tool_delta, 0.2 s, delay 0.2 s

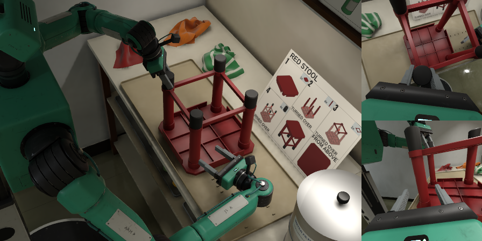R 95 1255 1029, -72 0 69, 69 0 72, 71. L -41 1127 1258, 41 91 0, -1 0 -100, 41. Base. Camera 1378, 0 73 69, 100 0 0

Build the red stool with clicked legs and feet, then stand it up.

R500500500 L498500502501501500519 B500500500
